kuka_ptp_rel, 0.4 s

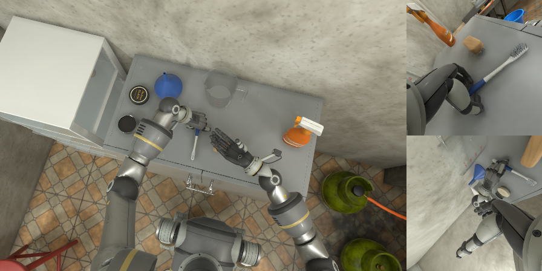R joints 30 27 -44 104 -48 20 -94, 538 49 239, 26 61 74, 30 68 -67, 81, tips 13 -11 103, 18 87 105, 3 89 105, -11 89 102, -23 85 87. L joints 45 24 -28 67 70 -80 -74, 598 158 -3, 0 0 -100, -8 100 0, 17, tips 13 -19 90, 14 -60 91, 5 -37 62, -8 -34 55, -18 -33 50. Torso joints 252. Camera 331 70 1064, 23 6 -97, 25 -97 0

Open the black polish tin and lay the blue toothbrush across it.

L: GRIP(9.5)
L: SET_thumb({thumb_x 1.0, thumb_y -5.3, thumb_z -0.3})
L: SET_index({index_x 0.3, index_y 6.2, index_z -0.4})
